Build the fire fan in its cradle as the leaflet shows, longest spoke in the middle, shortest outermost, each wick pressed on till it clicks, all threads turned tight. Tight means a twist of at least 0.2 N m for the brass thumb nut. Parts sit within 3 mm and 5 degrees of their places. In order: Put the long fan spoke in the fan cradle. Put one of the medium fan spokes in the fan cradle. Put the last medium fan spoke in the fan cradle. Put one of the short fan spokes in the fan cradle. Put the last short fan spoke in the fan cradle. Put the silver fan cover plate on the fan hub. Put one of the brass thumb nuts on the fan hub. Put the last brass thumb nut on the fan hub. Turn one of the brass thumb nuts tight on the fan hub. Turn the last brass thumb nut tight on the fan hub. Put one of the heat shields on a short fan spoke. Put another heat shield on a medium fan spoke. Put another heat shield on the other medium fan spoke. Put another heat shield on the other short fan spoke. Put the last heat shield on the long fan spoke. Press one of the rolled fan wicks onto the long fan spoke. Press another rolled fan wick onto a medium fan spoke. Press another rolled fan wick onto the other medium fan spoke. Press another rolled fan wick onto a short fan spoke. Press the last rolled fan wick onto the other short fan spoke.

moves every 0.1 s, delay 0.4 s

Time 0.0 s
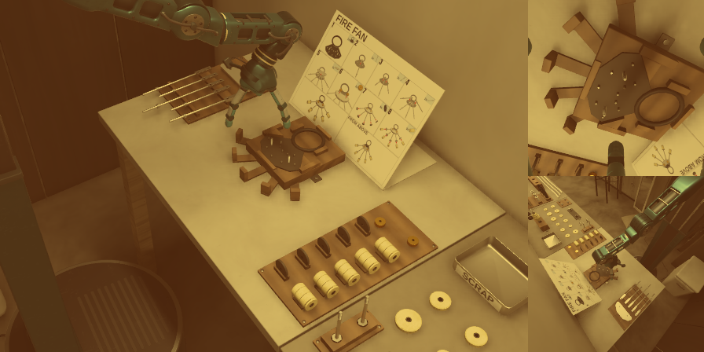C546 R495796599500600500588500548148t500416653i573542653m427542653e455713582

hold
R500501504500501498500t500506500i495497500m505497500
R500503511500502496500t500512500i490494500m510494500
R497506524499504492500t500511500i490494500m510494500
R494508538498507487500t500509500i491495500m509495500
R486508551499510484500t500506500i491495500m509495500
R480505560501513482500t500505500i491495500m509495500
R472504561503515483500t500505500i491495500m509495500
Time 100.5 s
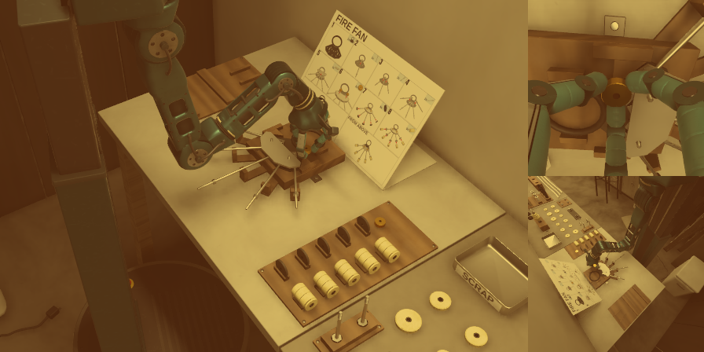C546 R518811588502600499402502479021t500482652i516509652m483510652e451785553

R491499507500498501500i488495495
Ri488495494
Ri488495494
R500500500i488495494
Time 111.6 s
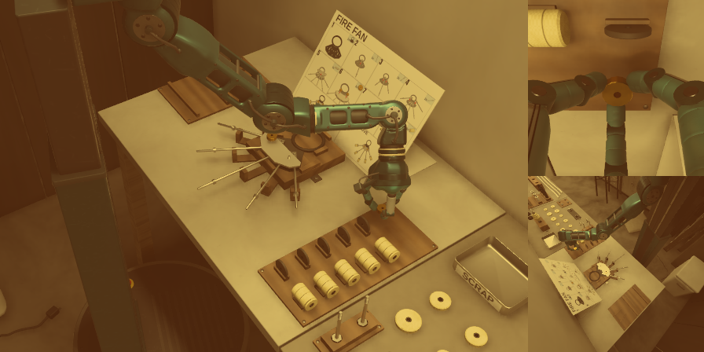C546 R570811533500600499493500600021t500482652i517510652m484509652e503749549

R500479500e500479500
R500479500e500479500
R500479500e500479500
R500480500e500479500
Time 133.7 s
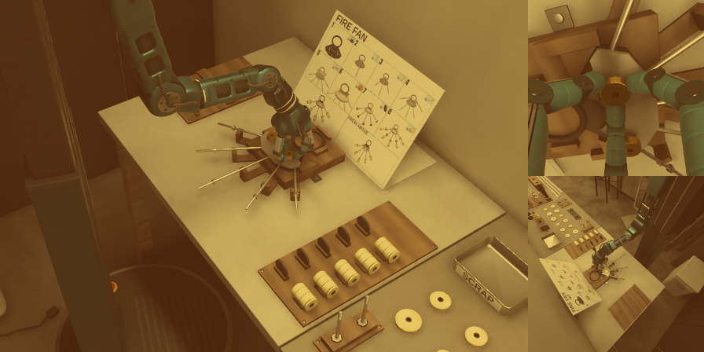C546 R516815580499600500406500533021t500481652i516509651m484509652e444741553

R501501501500562500500
R501501501500562501500
R502501501500562501500
R502501500501563501500
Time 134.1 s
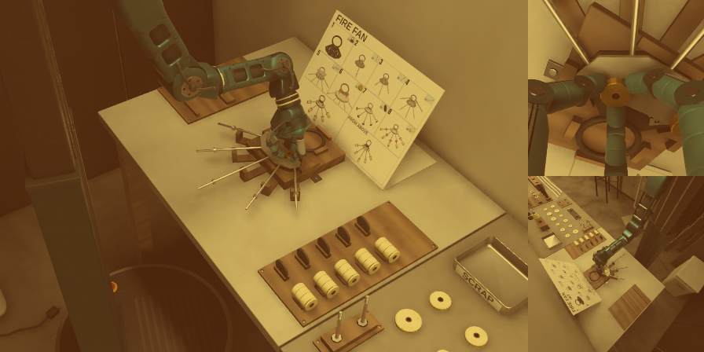C546 R516815580501600501476500597020t500482651i516509651m484509651e457736562

R501501500501563501500
R501501500501563501500
R501501500501563501500
R501501500501563500500
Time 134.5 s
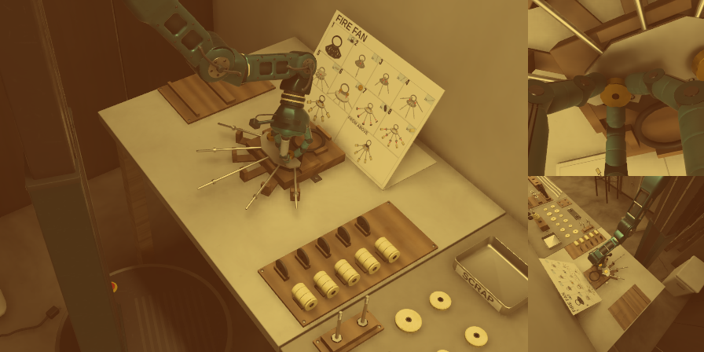C546 R516815581501600500559500581020t500482651i516509651m484509651e472728568

R501501500501563500500
R501501499502563500500
R501501499502563499500
R500501499501563499500
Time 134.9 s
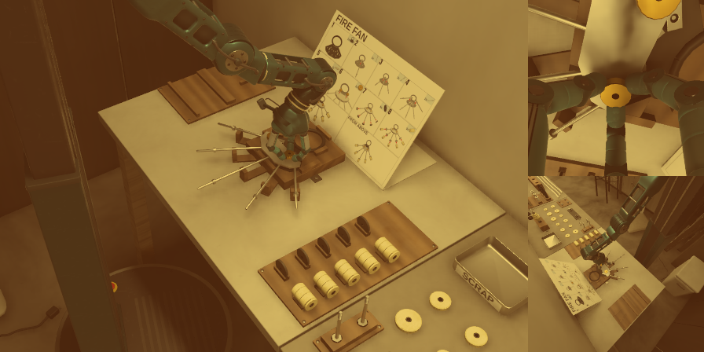C546 R516815581500600499599500517020t500482651i515509651m484509651e479724564

R500501500501563499500
R500501500502564499500
R500501500502564499500
R500501500501563499500
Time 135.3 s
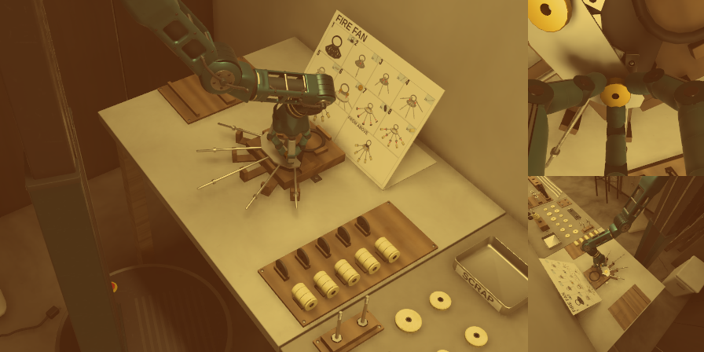C546 R516815581500600498576499435020t500482651i515509651m484509651e470732555

R500501500501562499500
R499501500501558498500
R499501500501553498500
R499501500501548498500
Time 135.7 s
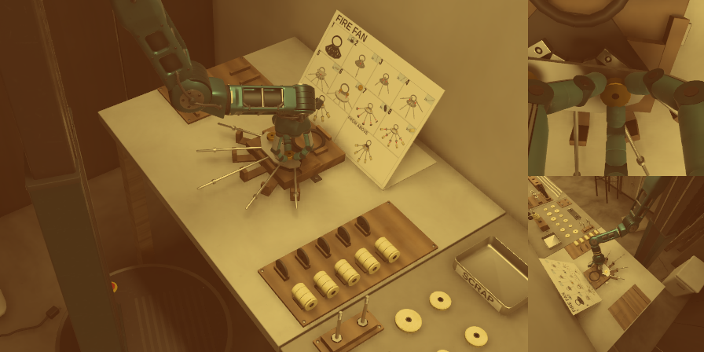C546 R516815580499600499487498401020t500482651i515509651m484509651e454739550

R499501500502542497500
R499501501502532496500
R500501501502518496500
hold
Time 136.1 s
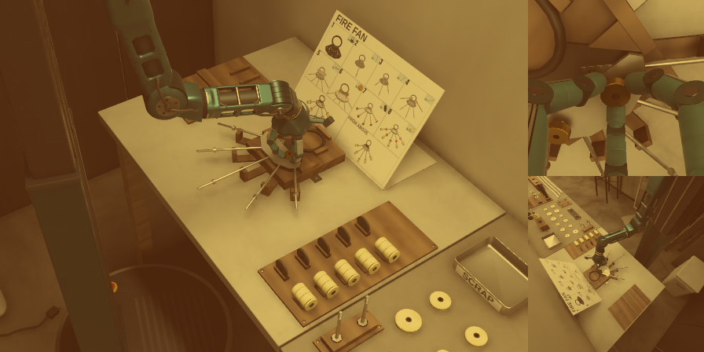C546 R516815580499600500429499429020t500482651i515509651m484509651e443741548

hold
hold
R501499501499497502500t500509496i488494494m513492493
R501497501499493503500t500501499i498499499m502499499
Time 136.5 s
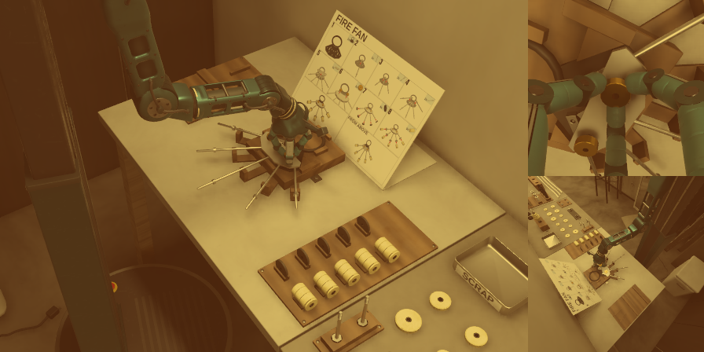C546 R516815580503600501412503453020t500482651i515509651m484509651e439742548

R501497501499485502500t500499500i501500500m499500500
R500498501500477501500t500499500i501501500m499501500
R500498500500467500500t500498500i501501500m499501500
R500499500500458500500
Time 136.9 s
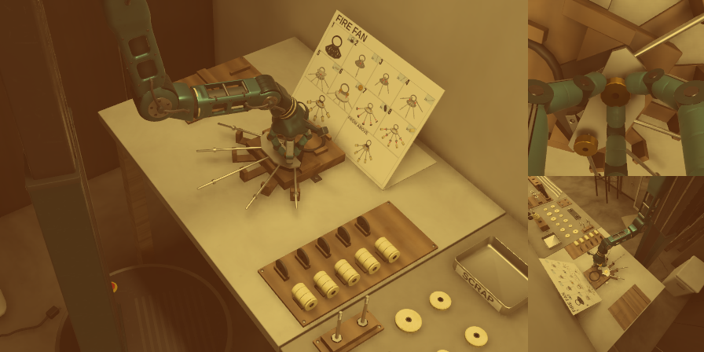C546 R516815580500600500415500448022t500480651i516509651m483510652e440742548

R501500500500448500500
R501500500501441500500
R502500500501438500500t500501500
R501500500500438500500i499500499
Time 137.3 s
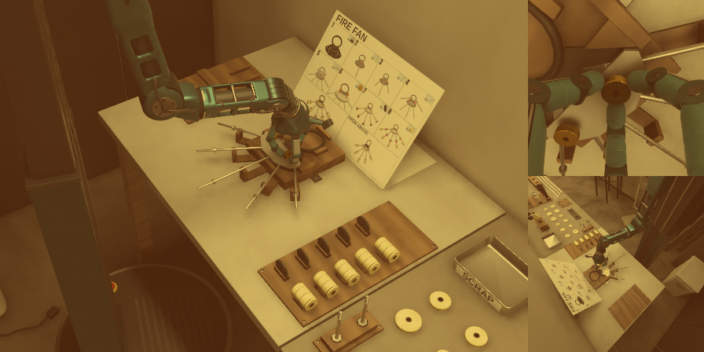C546 R515814581500600499451499413026t500478651i518511651m482510652e444741548

R501500500500438501500t500500501i501500500m499501500
R501499500500438501500t500499500m499501500
R501499500499438501500
R500500500499437501500t500499500
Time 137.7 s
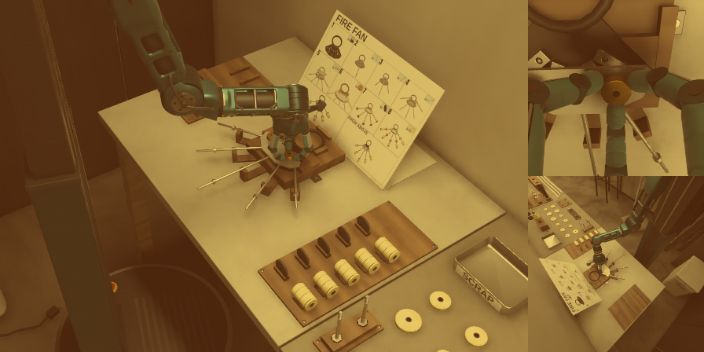C546 R516815580501600500535499406026t500479651i518510651m481511652e457738550

R500500500499437501500
R500500500499437500500t500499501i501501501m499501501
R500500499499438500500t500498501i502501501
R500499499499438500500
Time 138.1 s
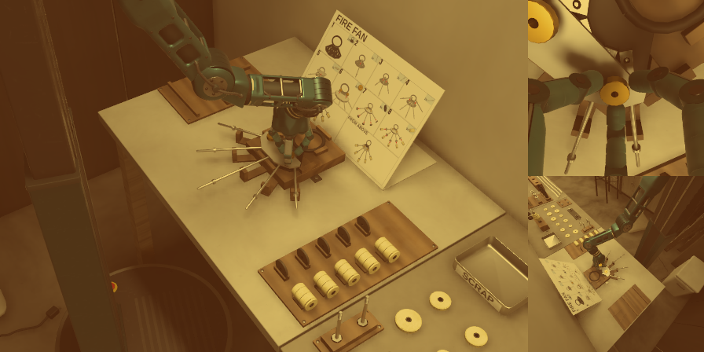C546 R516814581500600501595500468028t500478651i519511651m480511652e473730557

R500499500499437500500
R500500500499437499500i501501500m499500500
R500500500499438499500
R499500500499438499500
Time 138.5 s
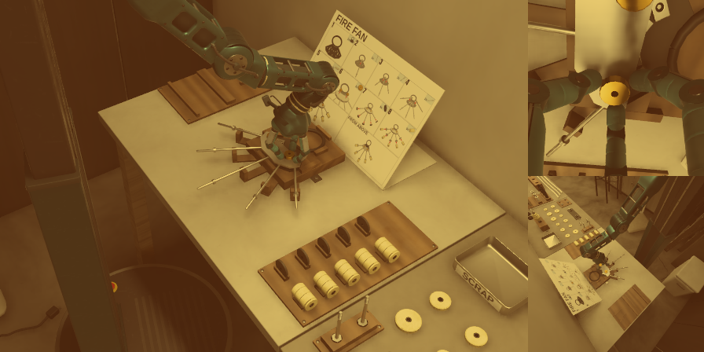C546 R516814581500600501585500552031t500476652i520512652m479512653e479724565

R500500500500438499500
R499501500500438499500
R500501500500437499500
R500500500500437499500
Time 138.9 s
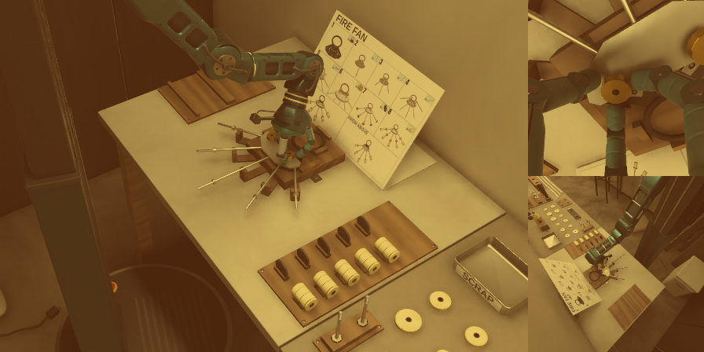C546 R516814581500600501524500597032t500476652i521512652m479512653e468730567

R500500500500438499500
R499500500500439499500
R499500500501443499500
R500500500501447499500
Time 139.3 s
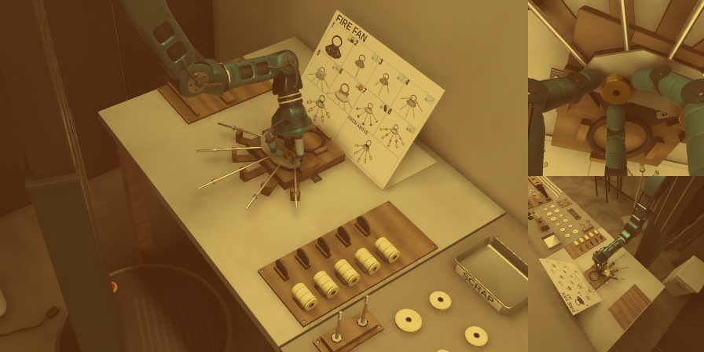C546 R516814581499600500440499580032t500476652i521512652m479512653e453738560

R501500500502452498500
R501500500502459496500
R500500500502471496500
R500500500501486497500
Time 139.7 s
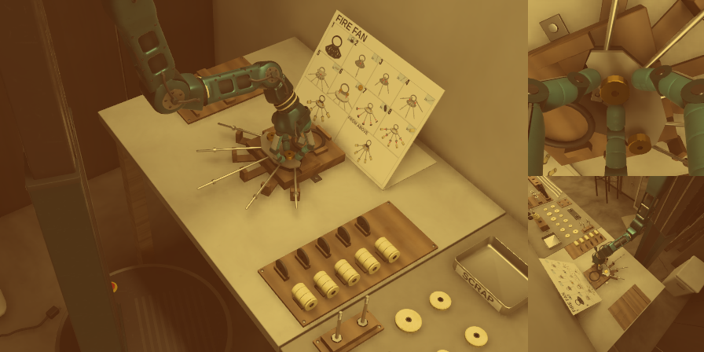C546 R516814580499600499400499503032t500476652i521512652m479512653e443741551

hold
hold
R500501500499503502500t500503500i498499500m503498500
R499501500499507504500t500505500i496498500m505497500
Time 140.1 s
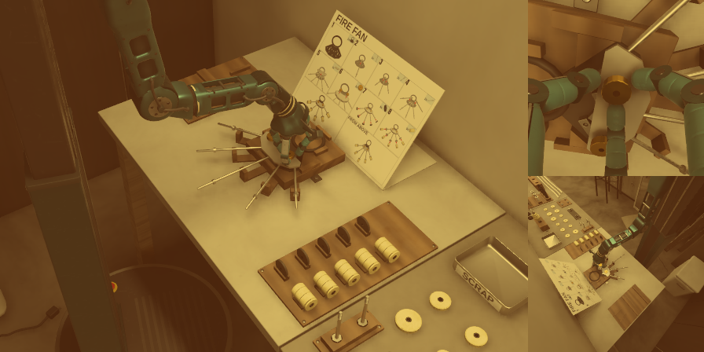C546 R516814581503600501405504470032t500476652i521512652m479512653e438742548

R500500500499514504500t500505500
R500500500500523502500t500504500i496498500m504498499
R500501500500533500500t500501500i499500500
R500502500500542500500t500506497i493496496m510494495
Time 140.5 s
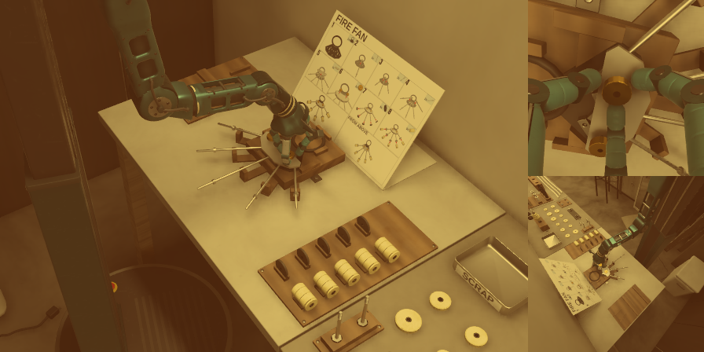C546 R516815580501600501404501473028t500478652i520512652m481511653e439742549

R500503500499552500500t500513494i485491492m516491491
R500503500499559500500t500518491i481489489m520488488
R500502500500562500500t500518491i481489489m520488488
R500501500500562500500
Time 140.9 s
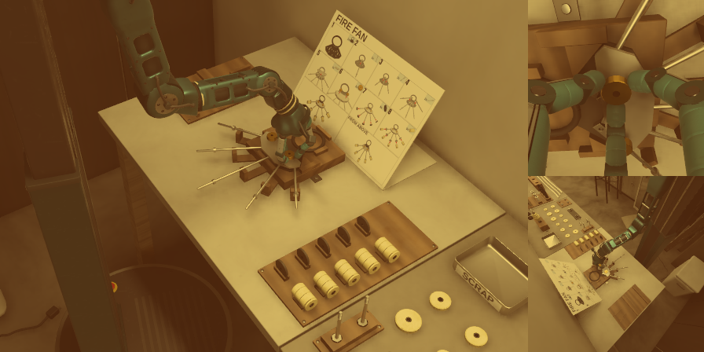C546 R516815580499600501403499525022t500480653i517510652m484509652e443741551

R500501500500562501500i481488488m520488488
R500501501500562501500
R500501501500563501500
R500501501500563501500
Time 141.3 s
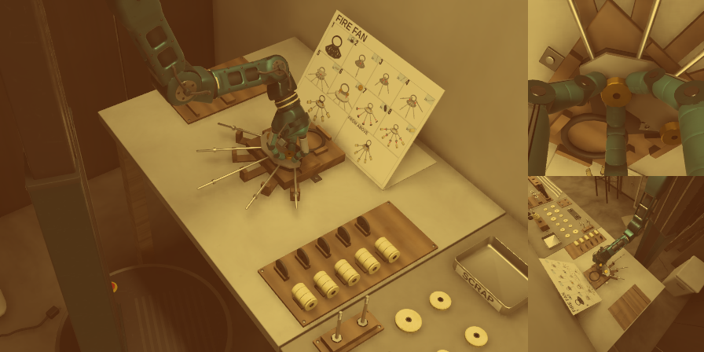C546 R516815580501600501447500585020t500482652i516509651m485509651e454738560

R500501501500562501500
R500501500501562501500
R500501500501563501500
R500501500501563500500
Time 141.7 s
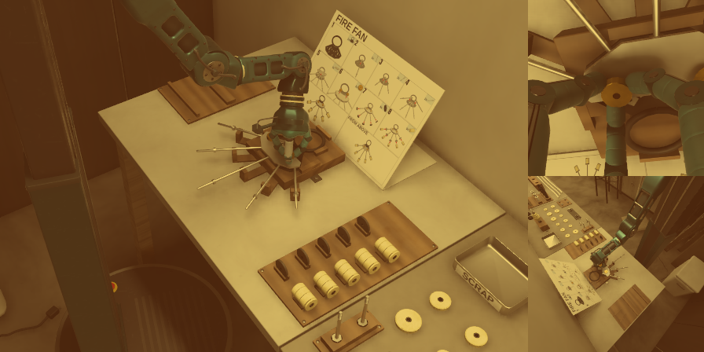C546 R516815580501600500542500591020t500482652i516509651m485509651e469730567

R500501501501563500500
R500501500501563500500
R501501500501563500500
R501501500501563499500
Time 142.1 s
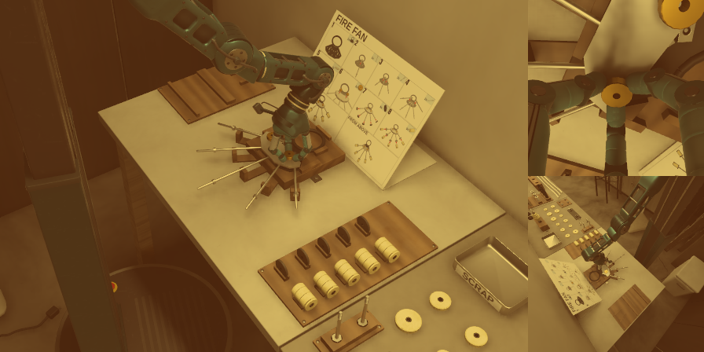C546 R516815580500600499594500535020t500482652i516509651m485509651e480724565

R501501500501563499500
R501501500501563499500
R501501500501563499500t500518491i481488489
R501501500501563498500i481488489
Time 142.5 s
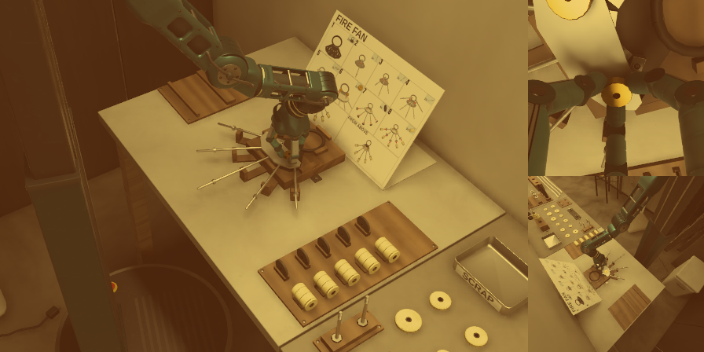C546 R516815580499600499581500441020t500482652i516509651m485509651e474730556

R500501500500563498500i481488489
R500501500500562498500i481488489
R500501500500557498500i481487489
R500501499500552498500i481487489m519488489
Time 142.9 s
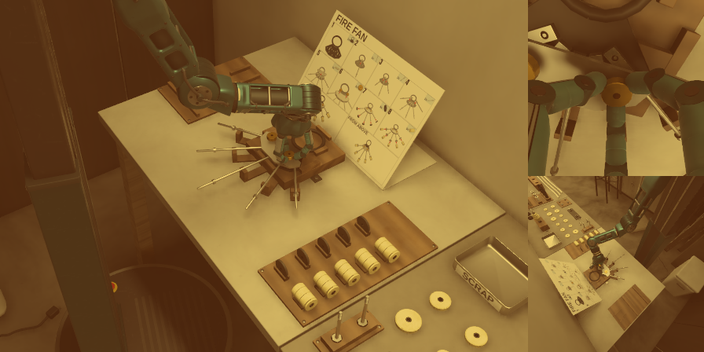C546 R516816580499600499506500400020t500482652i516509651m485509651e458738550

R500501499501547498500i481487488
R500501499501541497500i481487488m519488489
R500501499501531496500i481487488m519488488
R500501500501516497500i481487488m519488488
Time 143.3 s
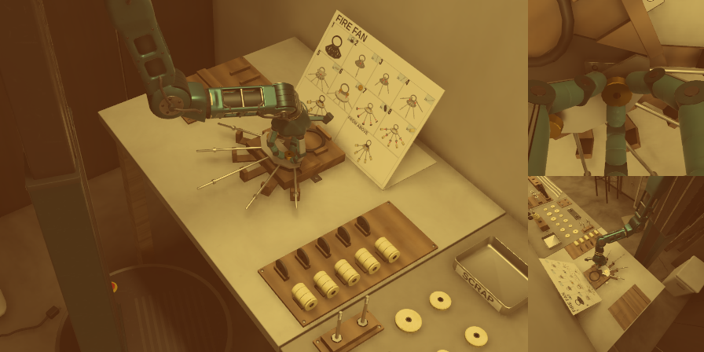C546 R516816581499600500434499425020t500482652i516509651m485509651e444741549

Ri482487488m519488488
Ri481487489m519488489
Ri481487489m519488489
R500500500499499500500t500510495i489492494m511493494
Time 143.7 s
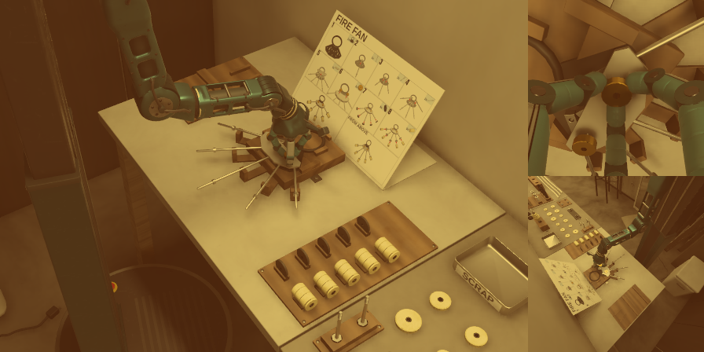C546 R516816581502600502412502453020t500482652i516509651m485509651e439742548

R501498500499496501500t500501500i499499500m501499500
R501497499499490502500t500499500i501500500m499500500
R501498499499482501500t500499500i501501500m499501500
R500499499499473500500t500499499i501501499m499501499
R500499499500463500500t500498499i502501499m499501499
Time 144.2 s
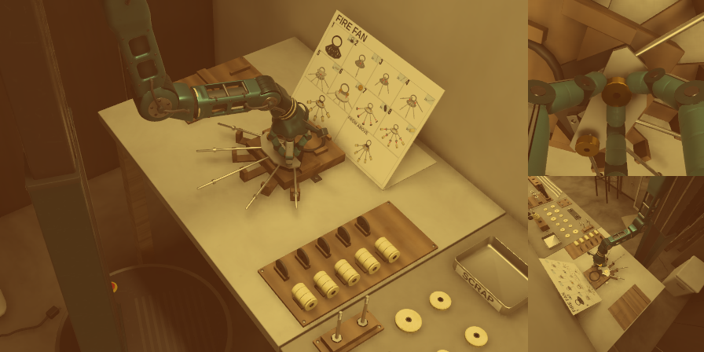C546 R516815581501600501412502453020t500481652i517510651m485509651e440742548

R501499500501454500500t500497500i502501500
R502499500501445500500t500498500i501500500m499501500
R501500500500440500500m498501500
R502500500500438500500i501500501m498501501
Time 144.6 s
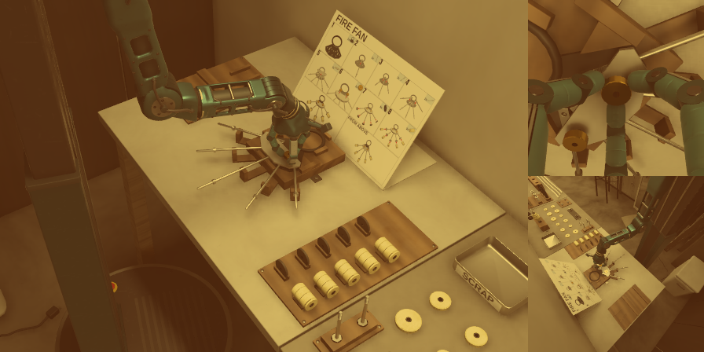C546 R515815580499600499435499424025t500478652i518511651m483510651e443741548

R501500500501437500500t500499500i501501501m497501501
R501499500501437500500
R500499500500438501500i501501501
R500500500499438501500
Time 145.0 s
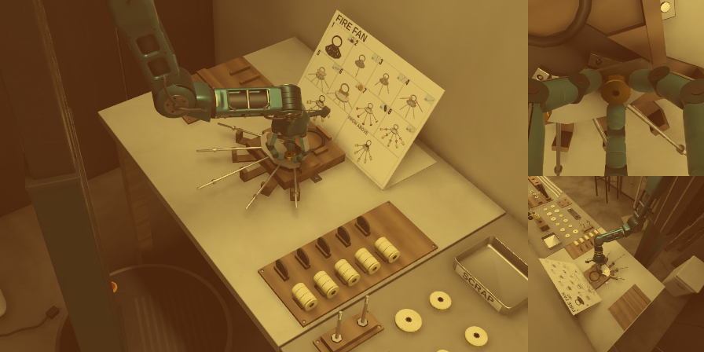C546 R516815580500600499511499401029t500476652i520511651m481511651e455739550

R501500500499438500500
R501500500499437500500
R500499500499437500500
R500499500499438500500
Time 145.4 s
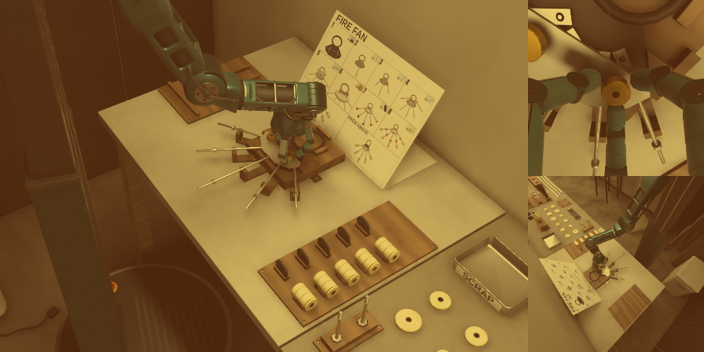C546 R516815580500600501584500446032t500476652i521512653m479512652e472731555

R499500500499438500500
R500500500499438500500
R500500500499438499500
R500500500500438499500
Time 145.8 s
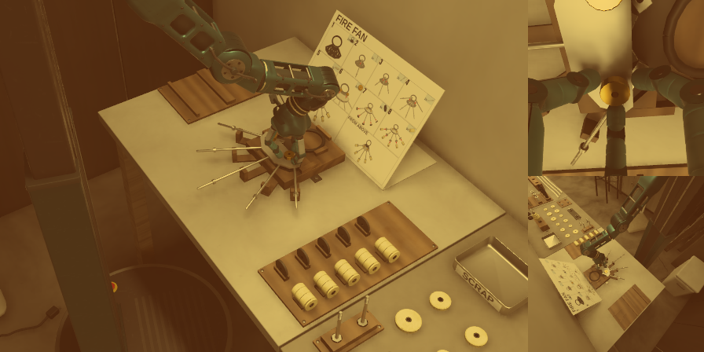C546 R516815580500600501595500530032t500476652i521512653m479512652e479725564

R500500500500437499500
R500500500500437499500
R500500500500438499500
R499500500500438499500
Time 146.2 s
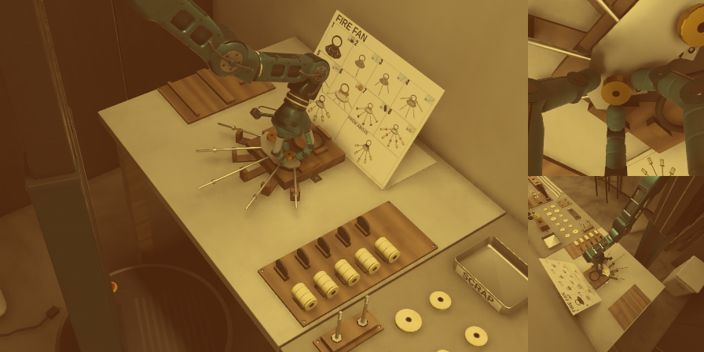C546 R516815581499600501537499593032t500476652i521512653m479512652e470729567

R500500500500438499500
R499500500501438499500
R500500500501440499500
R500500500501445499500
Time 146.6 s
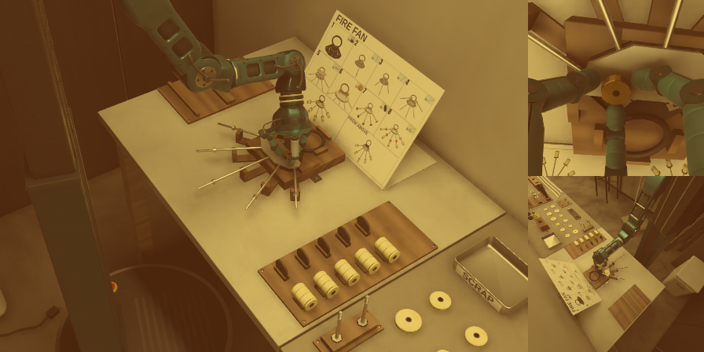C546 R516815580499600500452499588032t500476652i521512653m479512652e455737561

R501500501501451499500
R500501500502456497500
R500500500503462495500
R500500500502476495500
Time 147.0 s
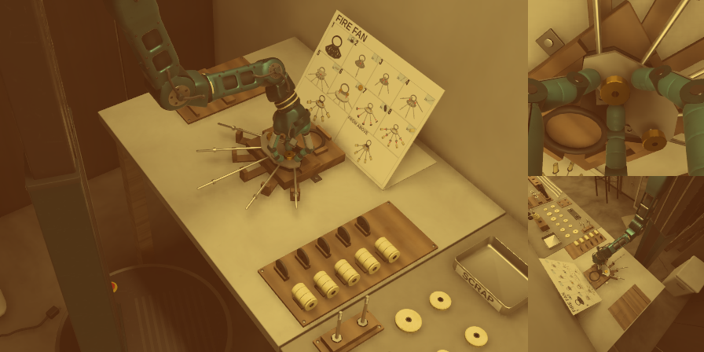C546 R516815580498600499405499531032t500476652i521512653m479512652e444741552

R500499500501490497500
hold
hold
R501501500499503503500t500501500i498499499m501499500
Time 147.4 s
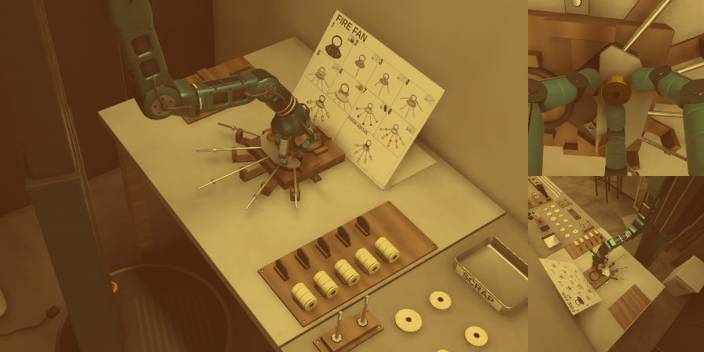C546 R516815581504600502404504471032t500476652i521512653m479512652e438742548

R501501500498507505500t500504500i495497499m504498500
R501500500499514504500i495497500
R500500500500523501500t500504500m504498500
R500501500500533500500t500504500i501500500m503498500
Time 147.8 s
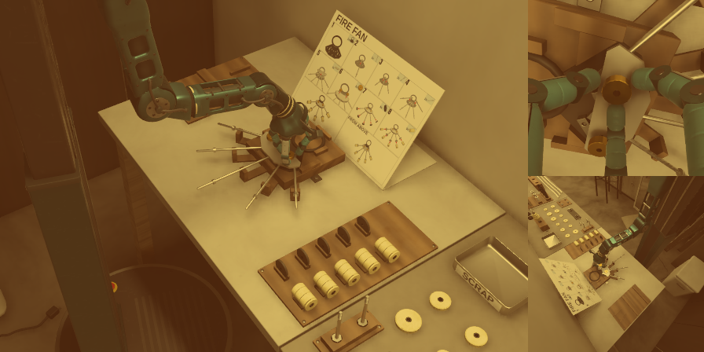C546 R516815580503600501404503471032t500476652i521512653m479512652e439742548

R500501500499542500500t500503499i495497497m505497498
R501502500499552500500t500509495i487492492m514492492
R500503500500559500500t500516491i479488487m521488486
R501502500500562500500i480488488m521488487
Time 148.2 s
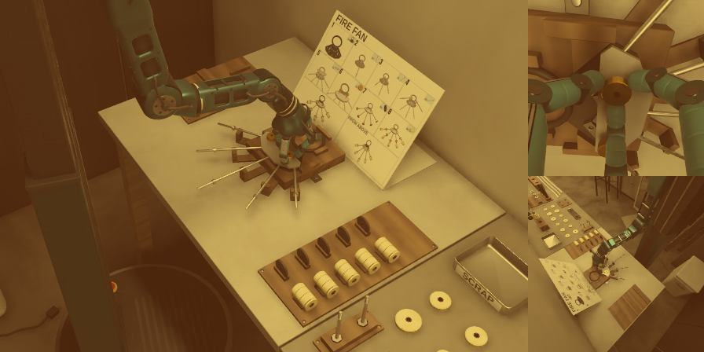C546 R516815580500600501400500494024t500480652i518510653m482510653e441742550

R500501500500563500500
R500501500499562500500
R500501500499562501500
R501501500500562501500
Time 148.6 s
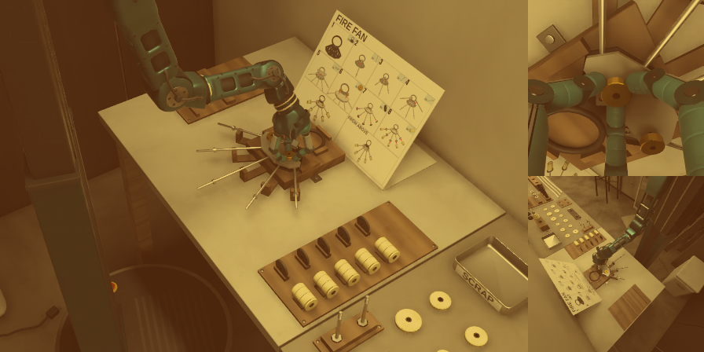C546 R516816580500600501423499563020t500482651i516509651m484509651e451739558

R501501500500563501500
R500500500500563501500
R500500500501562500500
R501501501501562500500
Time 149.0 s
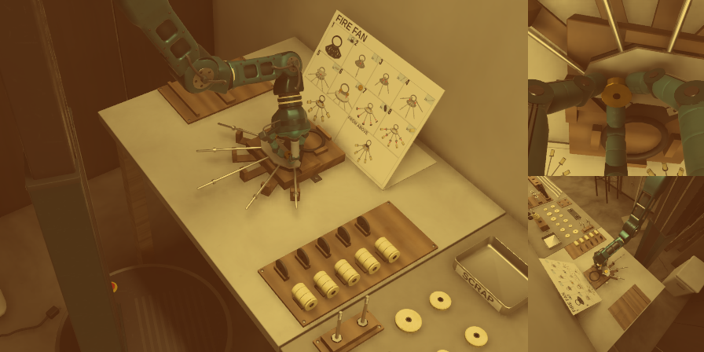C546 R516816580501600500511500599019t500482651i516509651m485509651e466732566

R501501501501563500500
R501500500501563500500
R501501500501562500500
R501501500501562500500
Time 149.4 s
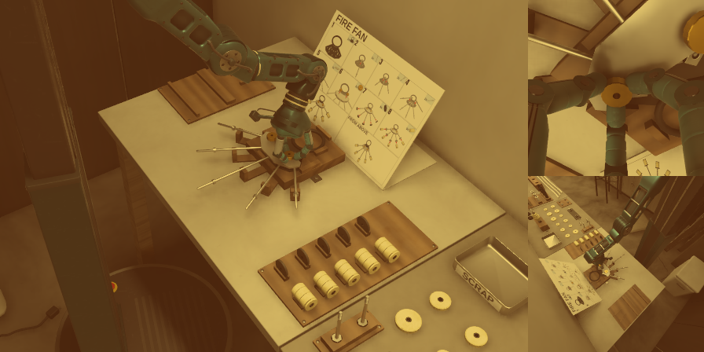C546 R516816580501600500577500564019t500482651i516509651m485509651e479724567

R501501500501563500500
R501501500501563499500
R501501500501563499500
R501501500500563499500
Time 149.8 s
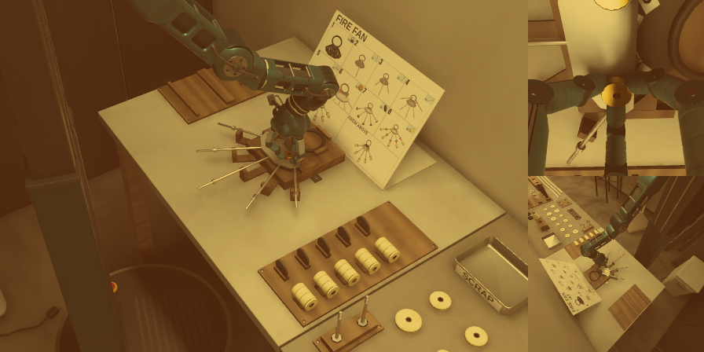C546 R516816580500600499596500471020t500482651i516509651m485509651e477727559

R501501500500563499500
R501501500500563499500
R500501500500562498500
R500501499500557498500
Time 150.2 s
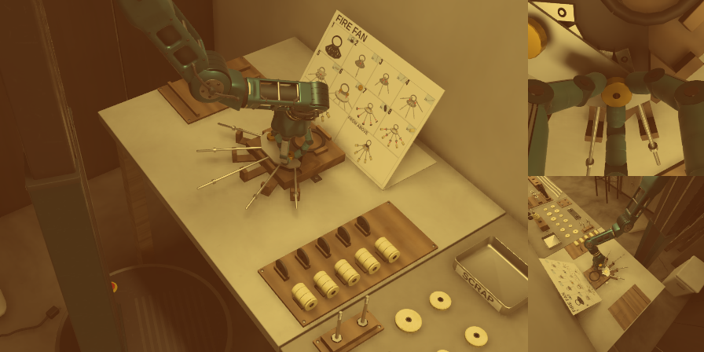C546 R516816580499600500548500412020t500482651i516509651m485509651e462736551

R500501499500552498500
R501501499500547498500
R500501499501541497500
R500501499501531496500
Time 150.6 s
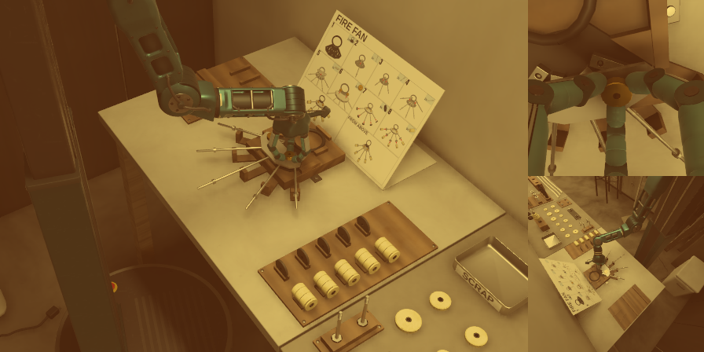C546 R516816580499600500464499407020t500482651i516509651m485509651e447741549

R500501500501516497500i481487489m519489489
R501501500500505498500i481487489
Ri481487489
Ri481487489
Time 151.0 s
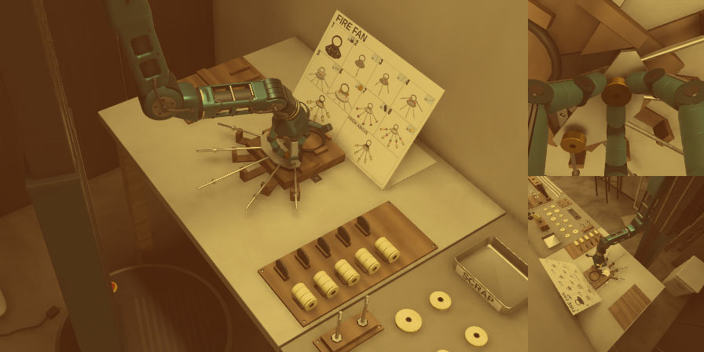C546 R516816580501600501414501449020t500482651i516509651m485509651e440742548

R501500499500499500500t500508496i489493494m511494494
R501498500499496501500t500501500i499499500m501499500
R501497500499490502500t500499500i501500500m499500500
R501497500499482501500t500499500i501501500m499501500
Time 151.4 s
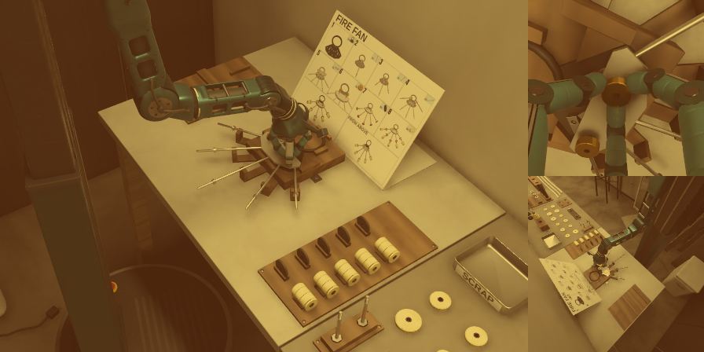C546 R516816581502600501412502453020t500482651i516509651m485509651e440742548

R500498499500473500500t500498499i501501499m499501499
R500499499500464499500
R501500499500455500500t500499500
R501500500500447500500
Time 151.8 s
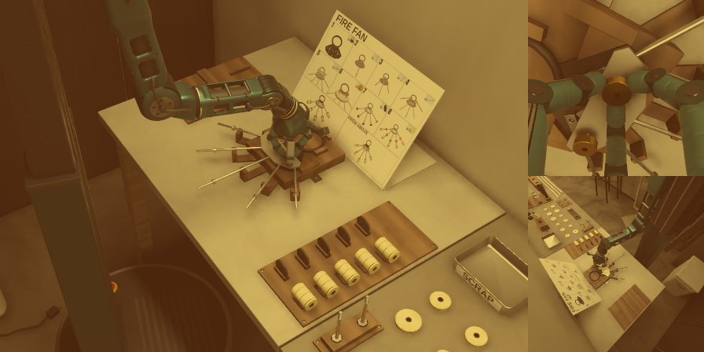C546 R516815581499600500416500445023t500480651i518510652m483510652e441742548

R501500500500441500500
R501500500501439500500
R502499500501439501500t500499501i501501501m498501501
R501499500500439501500
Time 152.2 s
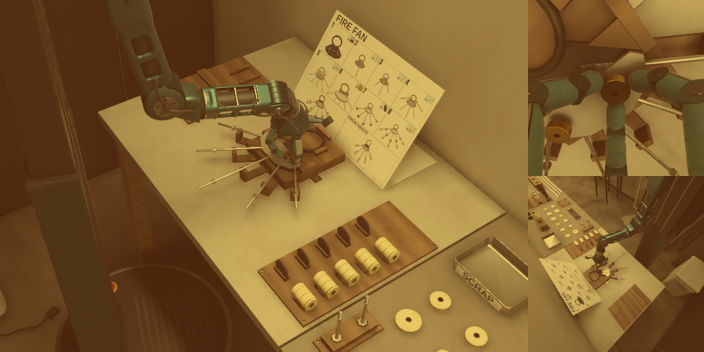C546 R516815580500600499457499410026t500478651i519511651m482510651e448741549

R501500500499439500500m498501501
R500500500499439500500t500499500
R500500500499439501500t500499500i501501500m498501500
R500500500499439501500i501501501m498501501
